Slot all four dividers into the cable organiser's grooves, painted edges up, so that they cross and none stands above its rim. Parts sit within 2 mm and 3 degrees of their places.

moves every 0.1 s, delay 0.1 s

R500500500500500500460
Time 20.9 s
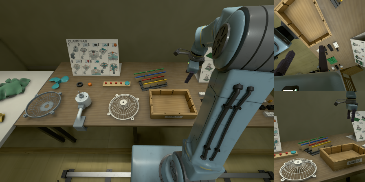C550 R572602368497600505533496594072e549522293

R498500503500499499460
R494500509500498498460
R488501519499496497460
R481503530499494495472
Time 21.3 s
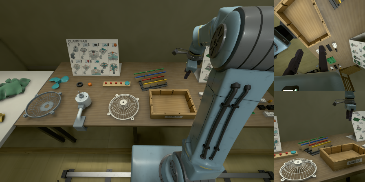C550 R570602371499600505531496595040e548522294

R474508542499491493500
R469514548499489491500
R468522552499489490500
R466529553500489490500
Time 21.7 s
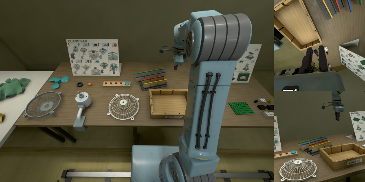C550 R559607390510599503516495599019e543529308

R466533553501488490500
R466535554501488490500
R467535554502488490500
R468535554503488490500
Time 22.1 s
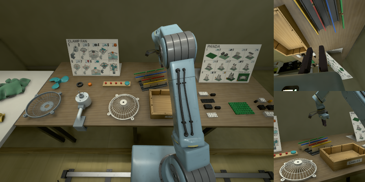C550 R544621413524597506498494600019e532545329

R470534550503489491500
R473535545503489491500
R480532534503490492500
R487528523503492494500
